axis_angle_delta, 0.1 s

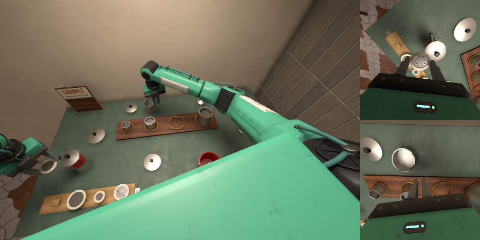R 679 -94 116, 0 1 -100, -2 -100 -1, 11. L 449 386 193, 1 0 -100, 60 -80 0, 55. Base. Camera 125 -25 716, 53 -21 -82, -36 -93 0

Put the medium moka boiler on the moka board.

right position: -0.2 0.1 0.1; rotation: -0.48 -0.76 0.43 0.1
left position: -0.2 0.1 0.0; rotation: -0.57 -0.81 0.13 0.1; gripper: 4.6
